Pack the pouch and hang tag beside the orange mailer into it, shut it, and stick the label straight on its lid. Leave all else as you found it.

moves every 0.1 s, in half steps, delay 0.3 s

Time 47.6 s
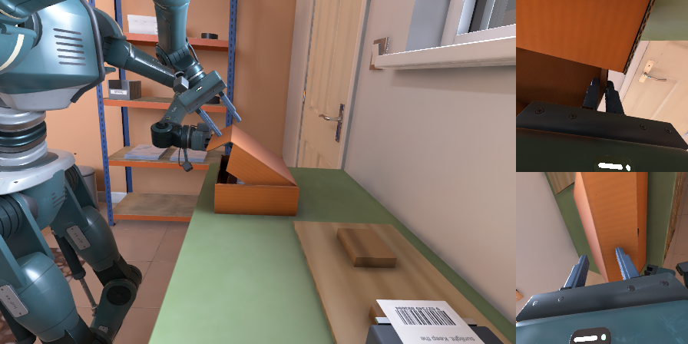C517 R484533438562578503422562495050e462459369 L490547465600505507493503600018e437512529

hold
hold
L496500499
L492500500e490510506
L482500500e486516507
L469498501502502500500e479518512
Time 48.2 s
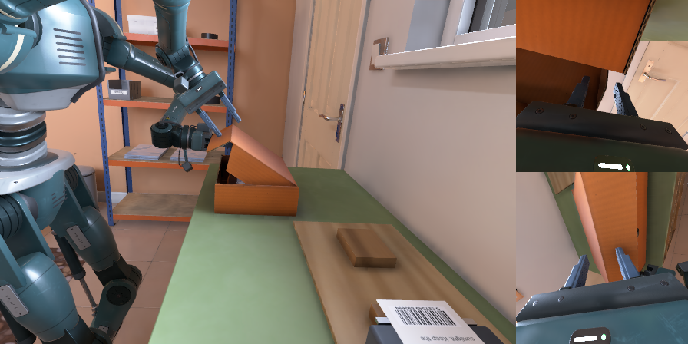C517 R484533438562578503422562495050e462460369 L490547465600505507493503600045e437512529

L459498507504502501500e471518518
L455498519504502501500
L464500541502502502500
L482500566501502506500
L511500580496504520500
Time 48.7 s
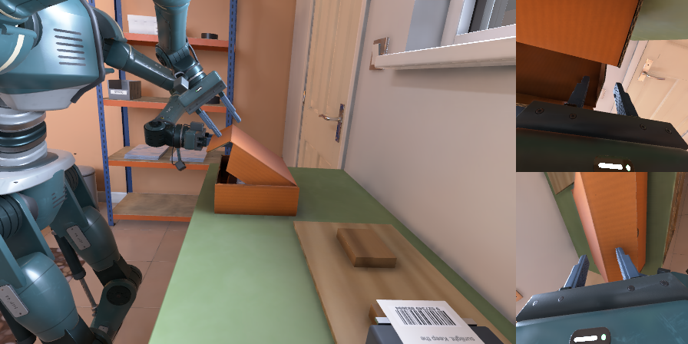C517 R484533438562578503422562494050e462460369 L484547465600506506493502600045e433515532

L538498578493506533500e432414575
L558496562490508545500e447406556
L569496542486510554500e461414537
L567494523484510554500e484424519
L560494507485510552500e508438502
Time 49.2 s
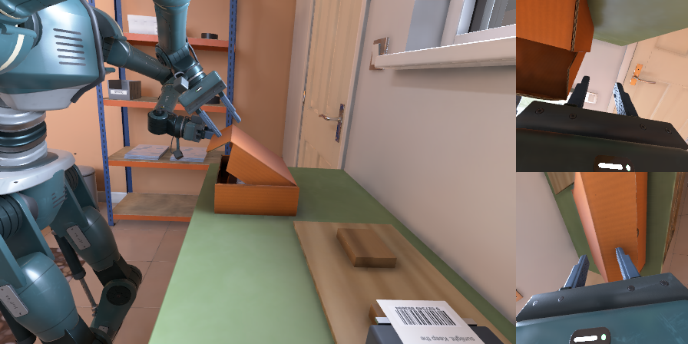C517 R484533438562578503422562494050e462460369 L483547482598519503497503600045e419504547

Re500500498 L553498499487510550500e525444489
L552498495487510548500e537444480
R500500500 L551500491488508545500e547444471
L550500486489508543500e553456464
L551502483490508545500e561478456
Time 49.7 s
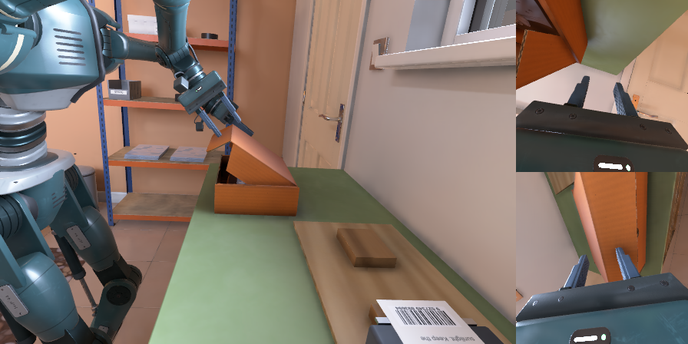C517 R484533438562578503422562495050e462460369 L500545487579561490502514599045e417485551

L560506468489508549500e576508443
L566516451486510552500
L565520438485510548500
L560522433489508541500
L548526429492506529500
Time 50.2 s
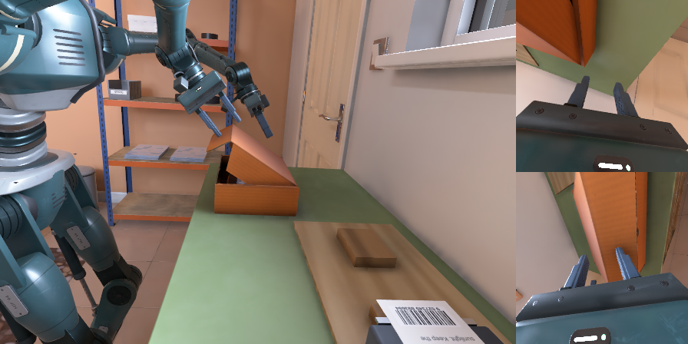C517 R484533438562578503422562494050e462459369 L515545483548585478502524597045e432477540

L535532426494504519500
L520536429497502512500
L513534431500500508500
L509528442
L505520458500500502500
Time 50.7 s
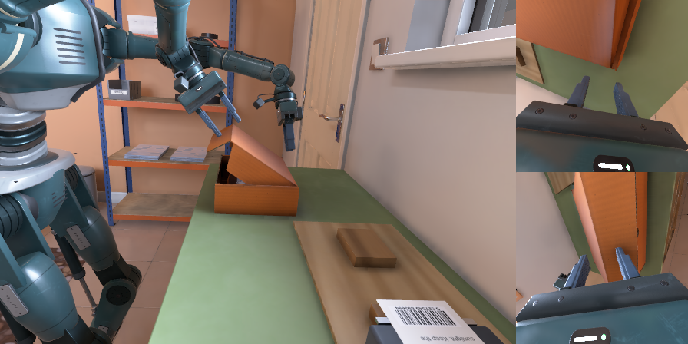C517 R484533438562578503422562495050e462459369 L528551464516593467499534594045e452487514

L503512478
L502506490
hold
hold
hold
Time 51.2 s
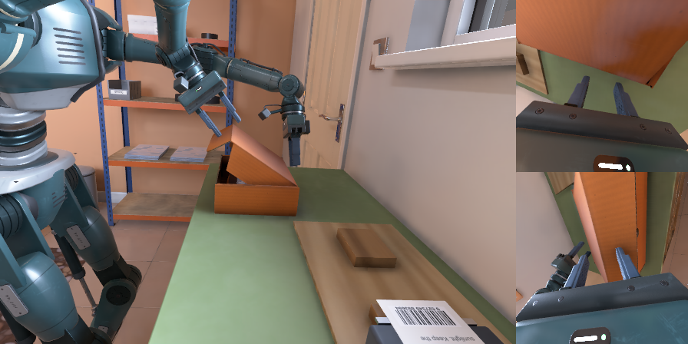C517 R484533438562578503422562495050e462459369 L530558451511593466498534594045e457492500

R498502500500500502500 L499502494e503494495
R498504498 L500506482
R497508497 L499510467500500498500
R495510495502500502500 L499514457500498498500
R493514494 L498518454
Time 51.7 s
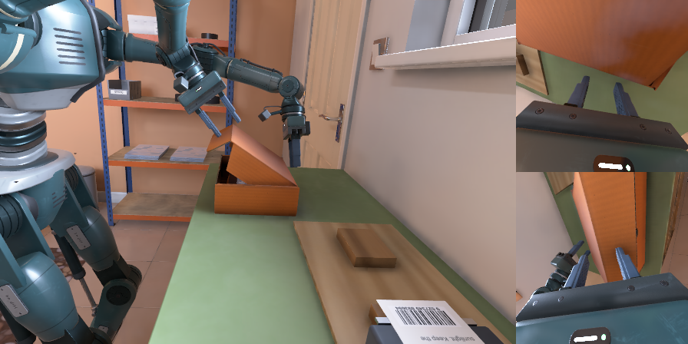C517 R484533438562579503422562494050e462459369 L530559449511594466498534594045e457492499

R495514495501500504500 L498518454
R497518497499500506500 L496514460
R500522498498500508500 L496510471
R504528499500500508500 L496508481
R508528500500500508500 L496506489
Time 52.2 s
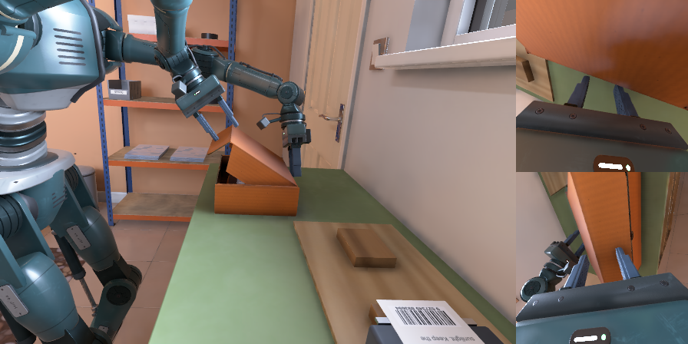C517 R483536437560580504420560495050e462461368 L529563438512593467497534594045e458494492

R515528499498500508500
R518524502499500506500
R520524500499500504500 L498500498
R520522500
R518522500500500500500e502506502
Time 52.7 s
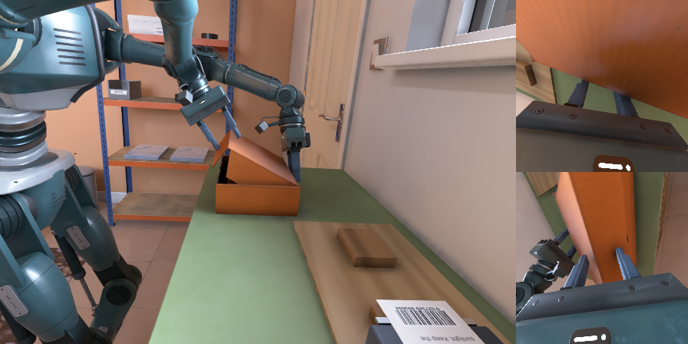C517 R485542437554584503416554494050e464465367 L529564435512593467497534594045e458495490

R510524500
R504524501
R498524500
R492518500
R486506499
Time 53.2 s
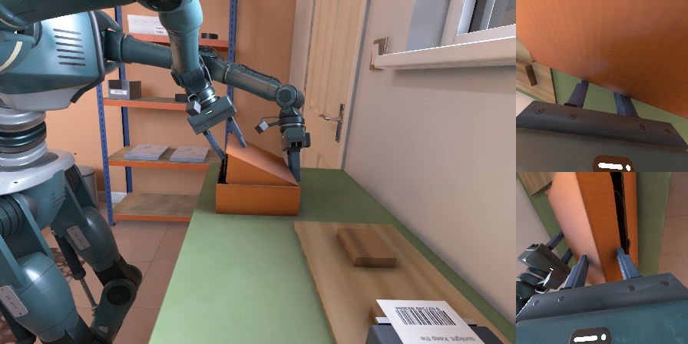C517 R488548437552585504415552494051e464468368 L529564435512593467498534594045e458495489

R476492499
R468482497
R468482497
R472486498 L502500500
R478502499
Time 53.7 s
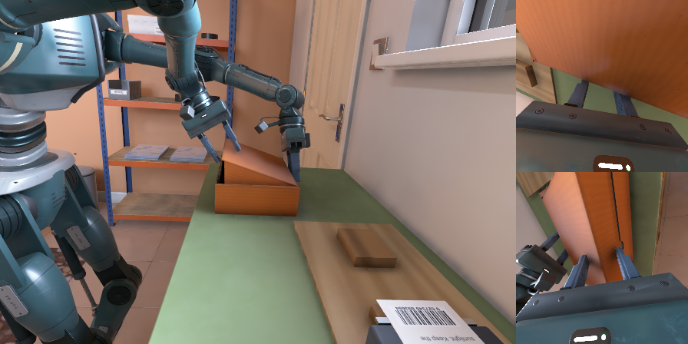C517 R483549436552585503415553494050e465470369 L528564434512593467498534594045e458495490

R485516501
R492532500
R496542499
R498548500
R500544500e504524511
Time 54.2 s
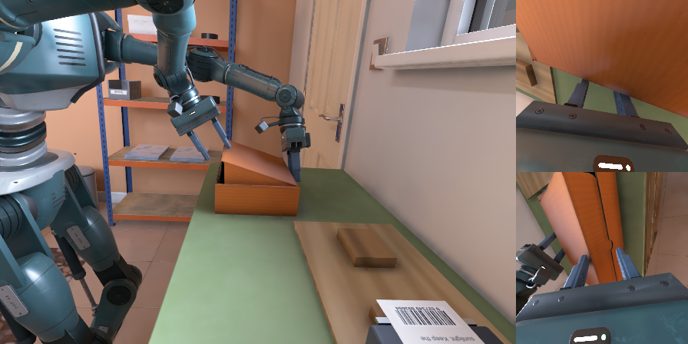C517 R478549436553585503415553494051e464469369 L528564434512593467497534594045e458495489

R500536500e502518511
R502528500e500514508
R500522500 Le500496500
R500514500
hold
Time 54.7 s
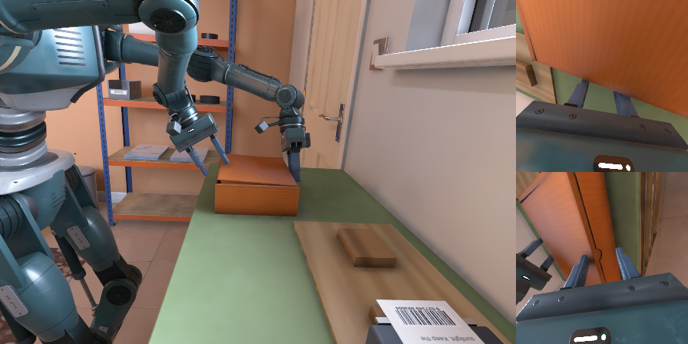C517 R477560436553585503415553494050e465475372 L528564434512593467497534594045e458495489

hold
hold
hold
R500492500500500500476 L501490504500500500460
R500482498 L502478509500500500460
R502466490500500498500 L503462515500498500460
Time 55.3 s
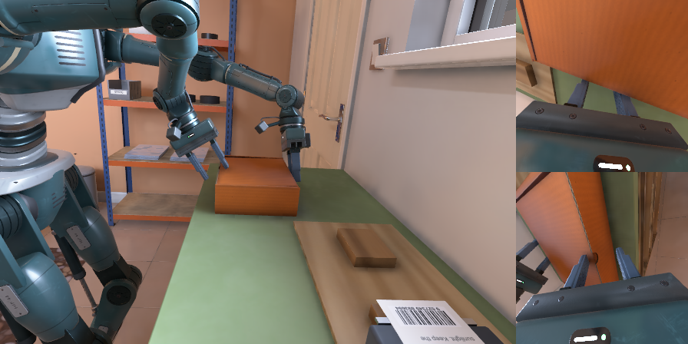C517 R477562436553585503415553494051e466477373 L528564434512593467497534594045e458495489

R505456479501500496500 L498452520500498500466
R513452452502500490500 L489444530498500502500
R520454427501502486500 L479442540495500503500e488460563
R532462401501506478500 L464444552493500505500e478460581
R544472385500510471500 L451448557493500505500e470462590
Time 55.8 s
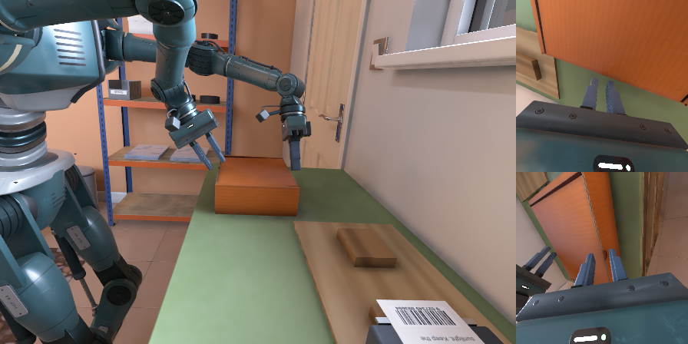C517 R478555433555584504416555495027e465472370 L528555438513593467497534594012e458491493

R556484375499514467500e480502404 L438456560492500507500
R567490371498518465500e477542391 L429464560490500506500
R570496368498522463500e467580372 L422472559490502506500
R570498366498524463500e453594379 L420474556490502506500
R571496370496530464500e452580403 L421478550492502507500
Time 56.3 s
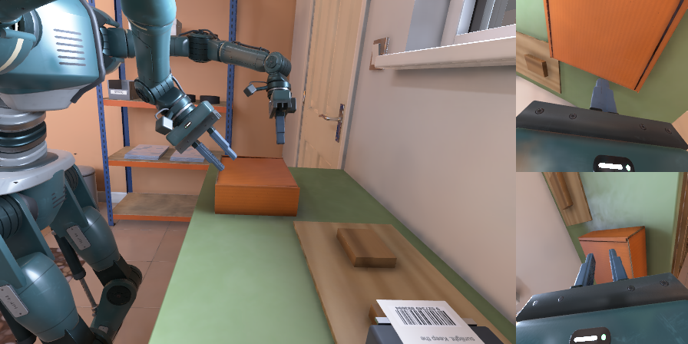C517 R489547404573568499432573501027e461467347 L517542452509592461495540592000e452481514

R573494375495536466500e462556438 L429480546492500507500
R571496380497544469500e481536473 L445486537495500505500e470502534
R572496387496550472500e498524500 L461490526497500503500e464500533
R571496391497554475500e511522517 L479496512498500502500e480498518
R570496395497558475500e519522527 L493502505
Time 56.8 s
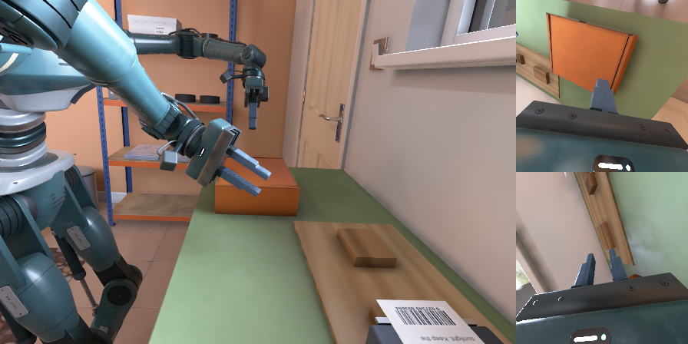C517 R507546370587542474460591512027e450485320 L497536466505589454494546589000e436478536

R569496398498558479500e523526536
R568498404498554483500e526526542
R565498418498548489500
R561500436499542496500
R550500458500532500500 L500500500
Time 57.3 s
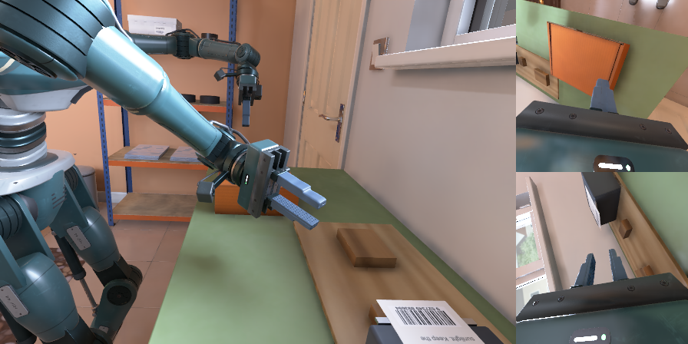C517 R526545341570524432489597522027e452492324 L494535469504588453494547588000e432478541

R534500475502522502500
R518500492
hold
hold
R502500502500500500500
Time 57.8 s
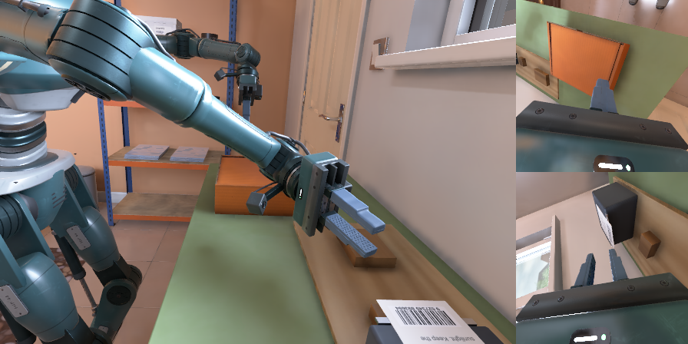C517 R538545326547521414499597523027e458497335 L494535469504588453493547588000e432478540

hold
hold
R503506497498500500500
R504512493496500499500
R507520485494500499500
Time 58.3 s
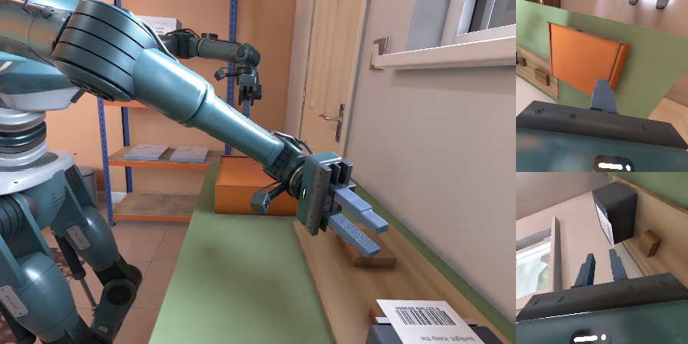C517 R538545327547521414499597523027e459498337 L494535469504588453494547588000e432478540

R508526481492500500500
R511530476490498500500
R511532476490498500500
R512526474490500498500
R514518474492500498500
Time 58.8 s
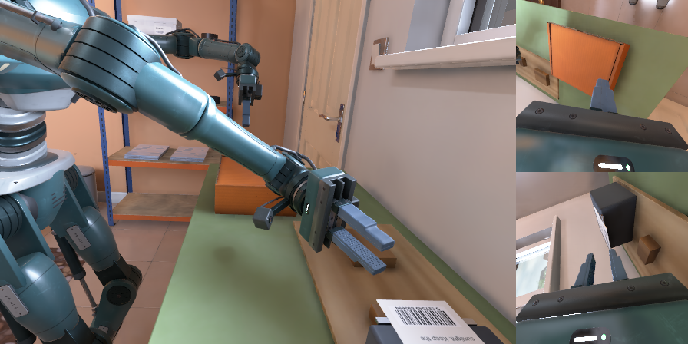C517 R540550323547516413499598518027e459501339 L494535469504588453494547588000e432478540

R514510472
R515504470496500501500
R512502472
R511502478496500499500
R508500481
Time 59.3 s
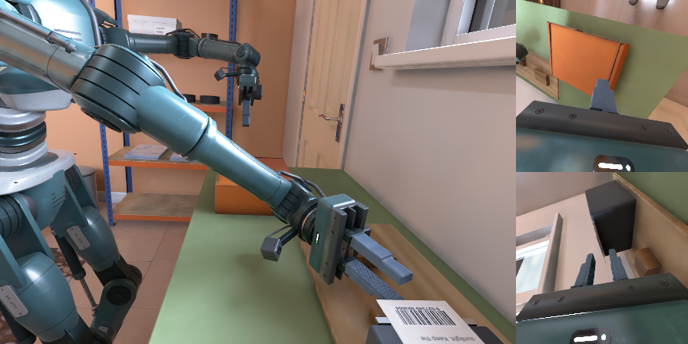C517 R543555316547510412500599511027e459508343 L494535469504588453494547588000e432478540

R507502487
hold
hold
hold
hold
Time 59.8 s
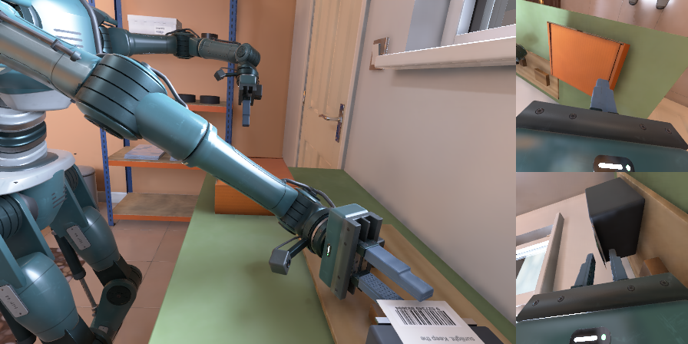C517 R546555311547508412500600509027e459510345 L494535469504588453494547588000e432478540

R500498500500500500474
hold
R500500500
hold
hold
hold
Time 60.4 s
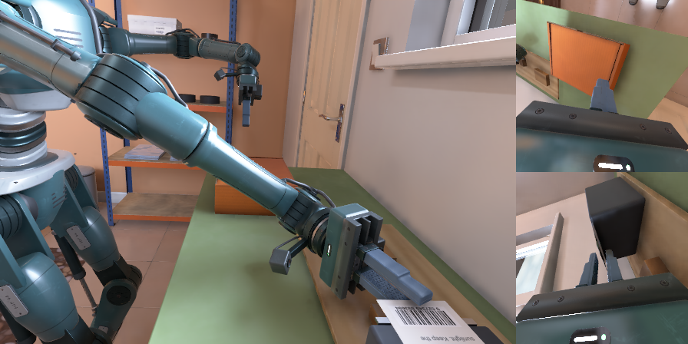C517 R546555311547508412500600509012e459510345 L494535469504588453494547588000e432478540

R500504500
R500498502
R500490502504500501500
R497478505504498501500e503468478
R495468511504496501500
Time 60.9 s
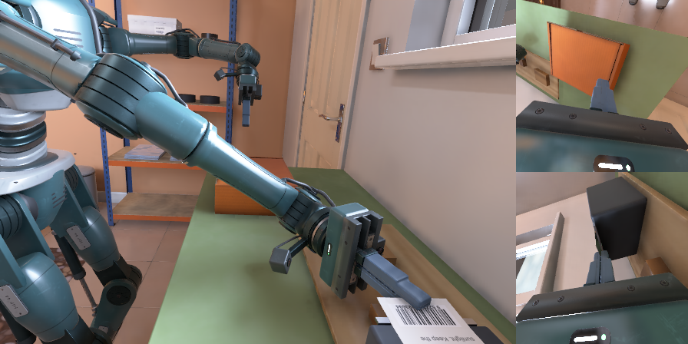C517 R546554311547507412500600508000e459510345 L494535469504588453494547588000e432478540

R492460519506492501500
R485456523506488501500
R477456538506480499500
R469458557506474501500
R462466582504466501500
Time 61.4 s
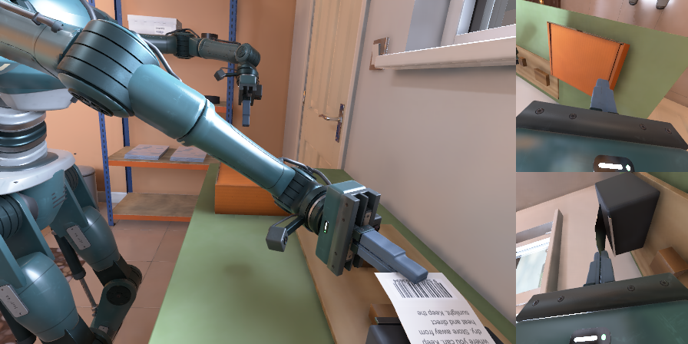C517 R545547314551512415498599512000e459502338 L494535469504588453494547588000e432478540

R457476603502462500500e485466468
R452484618502458500500e490472481
R450486626502456500500e496478491
R447488630502456500500e500488500
R444492633502456502500e506494510
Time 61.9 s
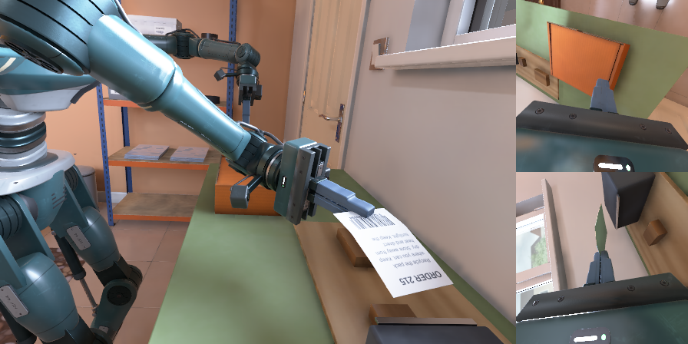C517 R535538334572515433493599515000e453491325 L494535469504588453494547588000e432478540

R446488634502456500500e512490519
R446494634502456500500e515498524
R449494632502454500500e516498528
R449498632502454502500e519496533
R451504631500454502500e522498540
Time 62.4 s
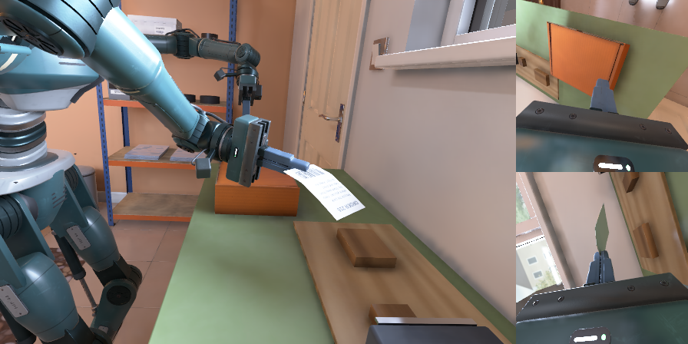C517 R521535368593517466487598513000e454487325 L494535469504588453494547588000e432478540

R451506631500454502500e522502542
R451506629502452502500e519502543
R449506628502452502500e518504547
R453508623502456502500e518506549
R454512615502458502500e516506549
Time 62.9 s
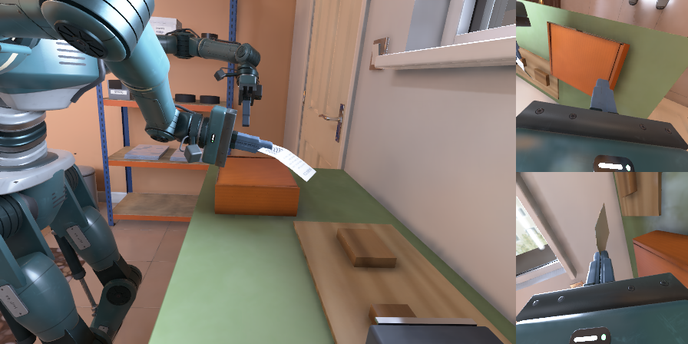C517 R508535403598519507481598507000e459486334 L494535469504588453493547588000e432478540

R465516595500466502500e513506544
R474518574500472502500e509508535
R483514551500482502500e505510524
R489514530500488500500e503508513
R495506513e502502511
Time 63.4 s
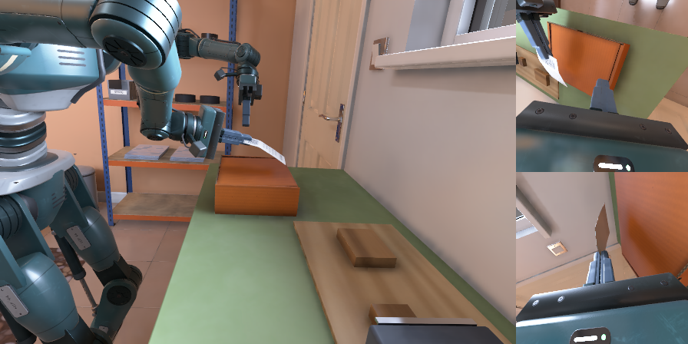C517 R497538432589520541478598500000e463488347 L494534469504588453494547588000e432478540

hold
R500500500
hold
hold
hold
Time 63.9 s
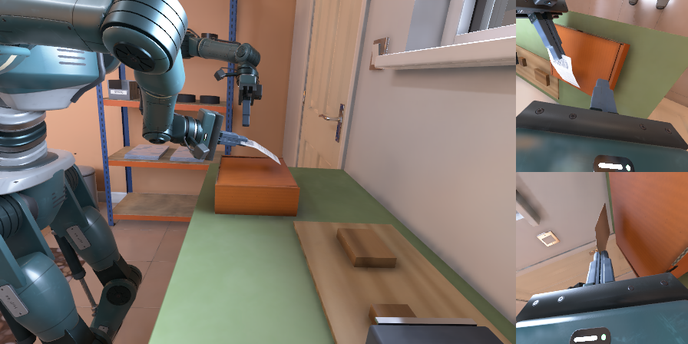C517 R495541438585520548478598498000e464489351 L494535469504588453494547588000e432478540

R500506498500500502500 L510504490506500501500
R499514496 L524512477512502503500
R497526493502502502500 L538520459520502502500
R495534493501502504500 L548526447526500502500
R491536496e495536495 L553528438528500502500
R488534497499500504500e492542490 L551530435526502502500
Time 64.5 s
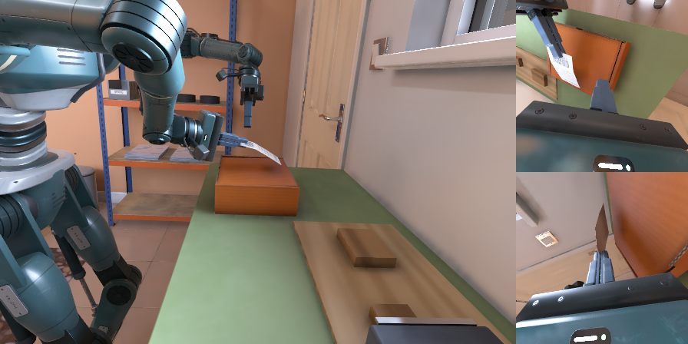C517 R495542438585521548477597498000e464490351 L496536467503590457494543590000e436477537

R490530498e493534492 L541530433518502502500
R490524500501500504500 L531530435510500500500
R492518500 L522532439e527514434
R496510501500500502500 L514532444
R500506500 L510530455500500498500
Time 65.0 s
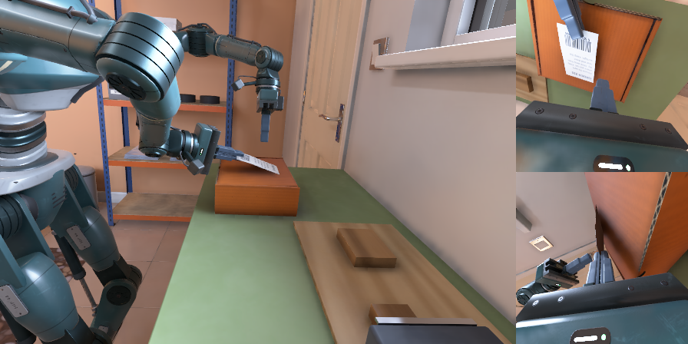C517 R493551437585524547474597499000e463499349 L508543450500597477494523597000e452477513

L506532471
L503528484
L502528492
L501522496
L500518498
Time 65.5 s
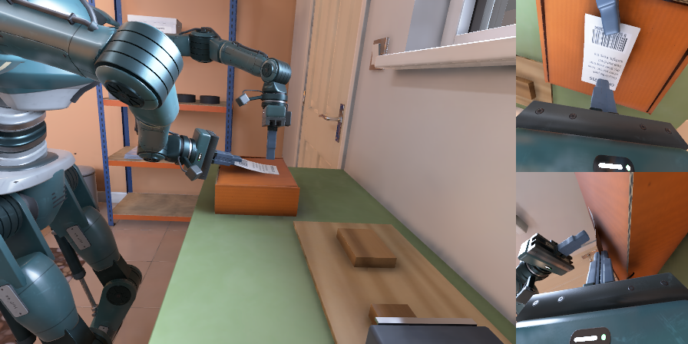C517 R492554437585525547472596499000e463500350 L512551437501598479494521598000e457481499

L500512500
L500508500
L500508500
R500500500
hold
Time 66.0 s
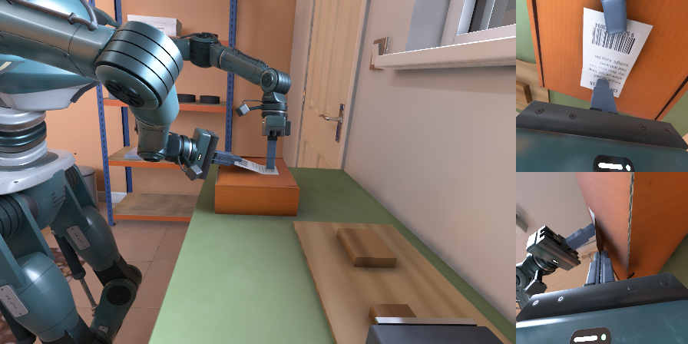C517 R492553437585525547472596499000e463500350 L512557436501598479494521598000e458485497

hold
R500500500500500500513
hold
L500506500
hold
R494500499 L500510500
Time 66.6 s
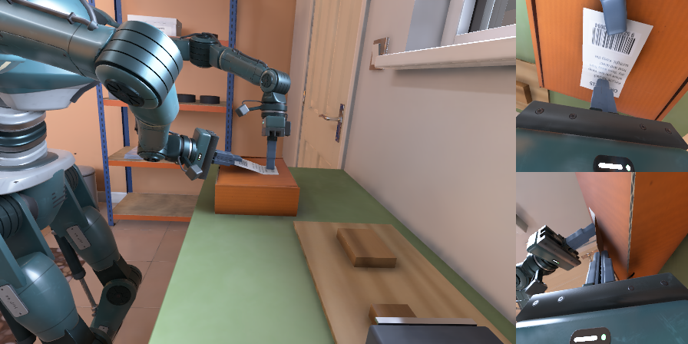C517 R492553437585525547472596498006e463500350 L512557436501598479494521598000e458485497

R484498499502500502500 L500516500
R477496495 L500520500
R470492489499502504500 L500524500
R473490474499500504500
R488488452501500506500 L502522500
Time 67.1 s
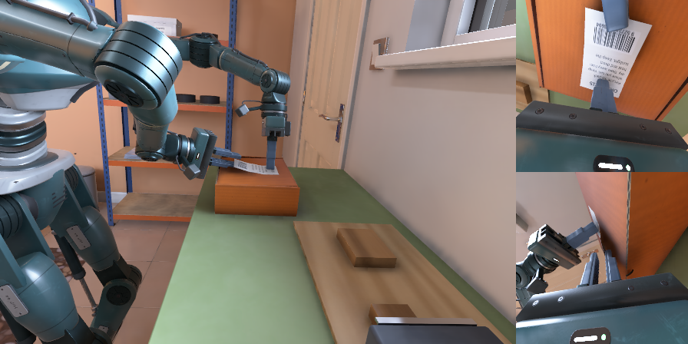C517 R490553437585525547472596499013e463501350 L512557436502598479494521598000e458485497

R502486433501500506500e475486419 L500510500
R507482424501500506500e462486402 L500492500
R511482421499500506500e451488397 L486482499e499478512
R515480421499500504500e445480404 L466476497
R519482422500500502500e440476409 L455488498
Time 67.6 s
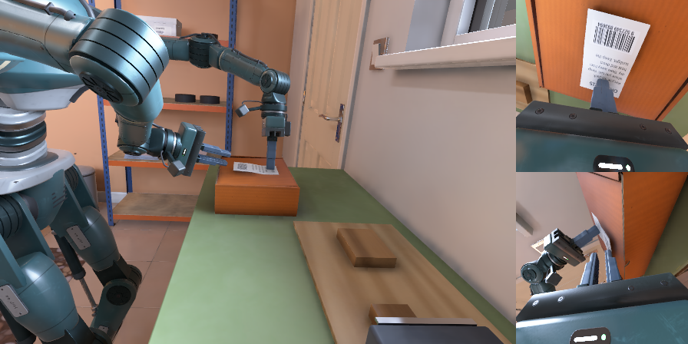C517 R485550427584529547468595499013e460499339 L512557436502598479494521598000e458485497

R525484422500500502500e431480413 L460506497
R529486422e429478421 L474524498
R529484422500500502500e430476436 L488532499
R529486424499500504500e427482441 L498530502
R529486424e422492446 L500524502
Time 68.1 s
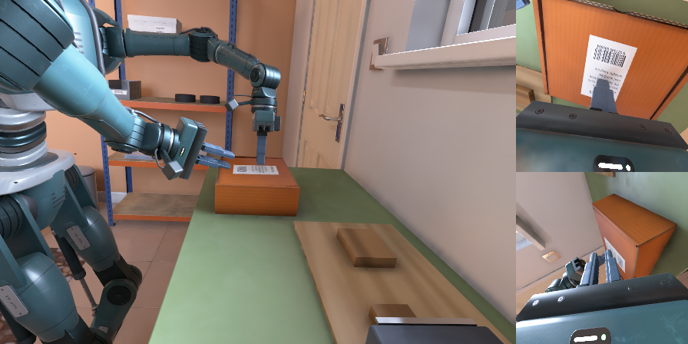C517 R489545407582532547465594498013e444494314 L504554435501598479494521598000e456480502

R530488431e430494456
R525490442500500502500e449490472 L500520502
R516494463 L500510502
R508498483 L498492502
L486480499
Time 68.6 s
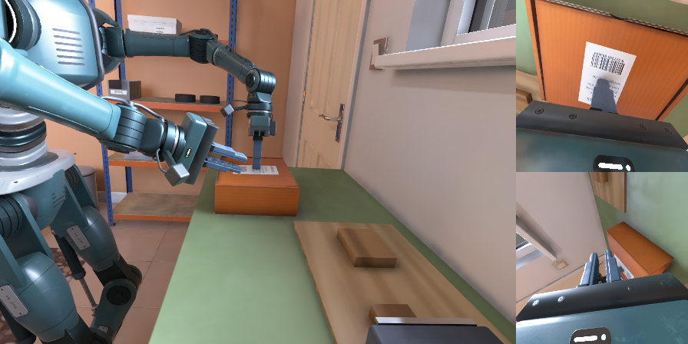C517 R495541387582533547463593498013e425490299 L503557435502598479494521598000e456481503

L468476497
L458486497
L460506497
R502502500 L472522498
L486534499
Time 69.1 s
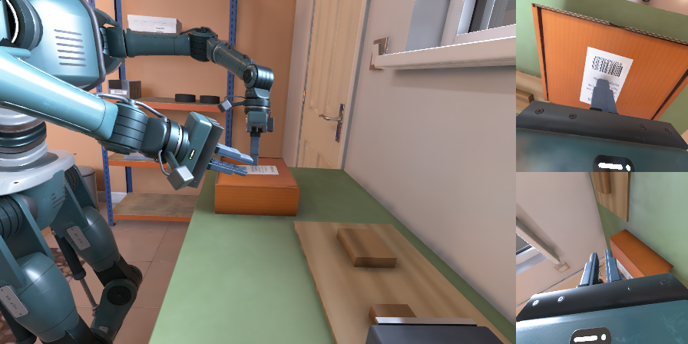C517 R498540382582534547462593498013e421489297 L500554435501598479494521598000e455479505

L498532500e504510493
L500522500
L500522500
hold
L500510500
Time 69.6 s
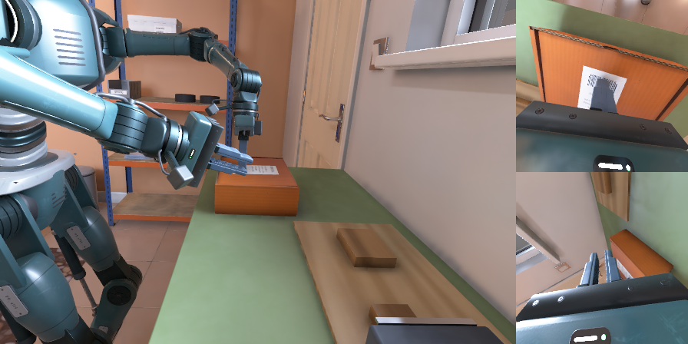C517 R497540382582534547463593498013e421489297 L493557435502598479494521598000e455480507

L500490500
L502474500
L502462498
L500468500
L500484500
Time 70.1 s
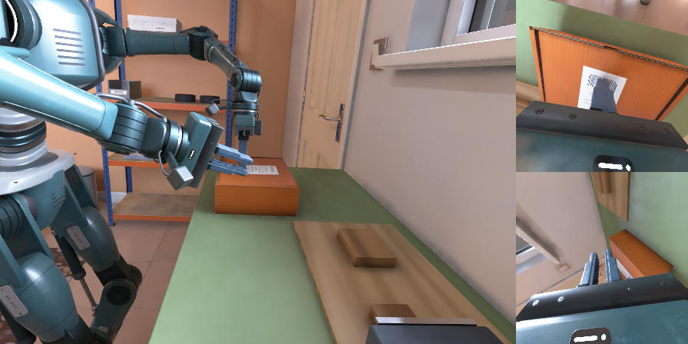C517 R498540382582534547462593498013e421489297 L493557435501598480494521598000e455479507

hold
hold
hold
R500500500500500500540 L502492509500500500540
R500500500500500500540 L504480519500500500540
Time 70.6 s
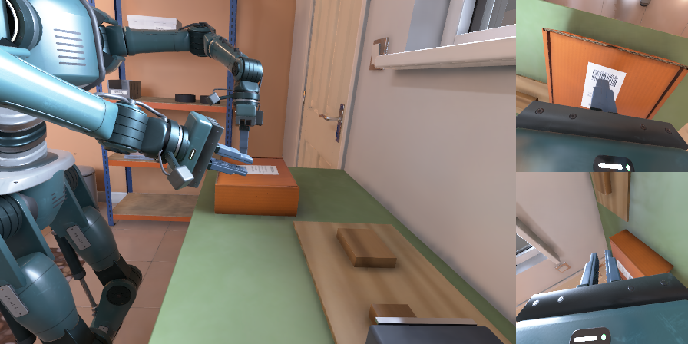C517 R498540382582534547462593498013e421489297 L494551435501598479494521598000e454476508

R500500500500500500540 L507466532500500500540
R500500500500500500534 L509456541500500500540
L512448550500500500540e481472533
L511442554
L511444554
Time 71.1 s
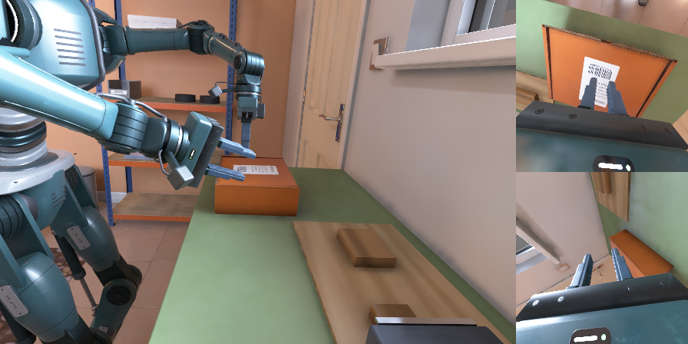C517 R498540382582534547462593498040e421489297 L495546440501598479494521598025e453475511

L508450547
L508462537
L505474524
L503486513
hold
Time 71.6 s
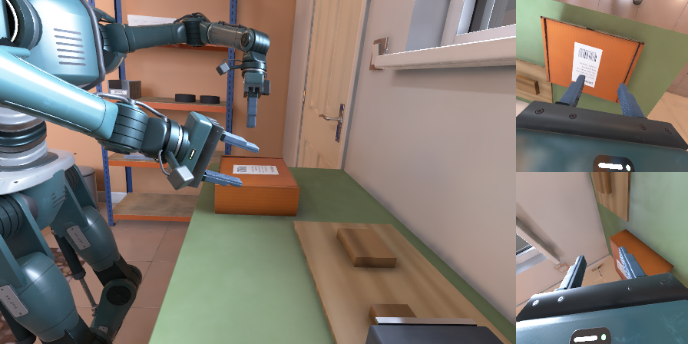C517 R498540382582534547462593498061e421489297 L498532453501598479494521598060e447469519

hold
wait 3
L500502498
hold
hold
hold
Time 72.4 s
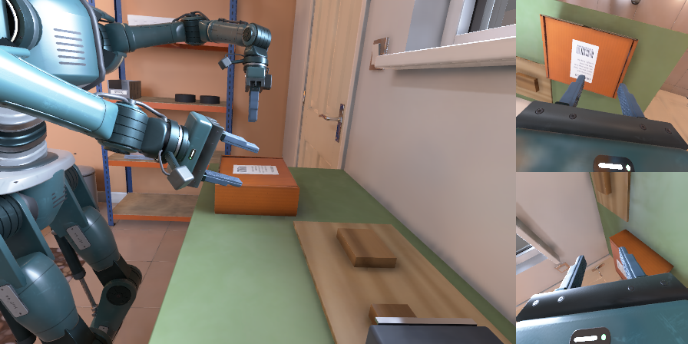C517 R498540382582534547462593498061e421489297 L498529455501598479494521598060e446467521

hold
hold
hold
hold
hold
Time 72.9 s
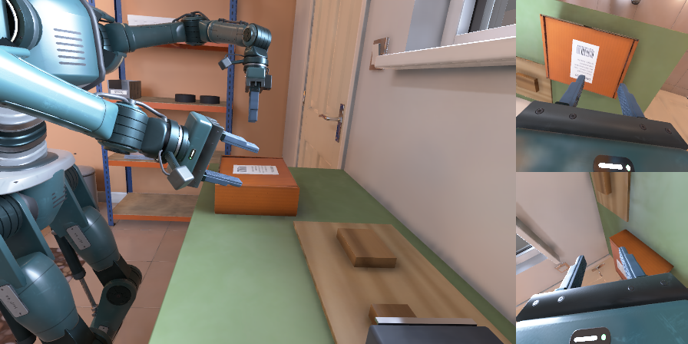C517 R498540382582534547462593498061e421489297 L498529455501598479494521598060e446468521

hold
hold
hold
hold
hold
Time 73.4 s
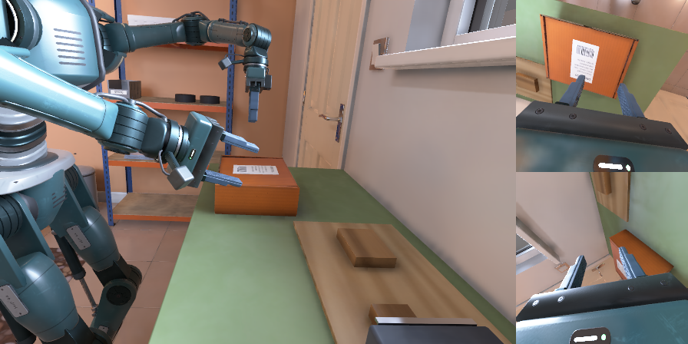C517 R498540382582534547462593498061e421489297 L498529455501598479494521598060e446468521

done
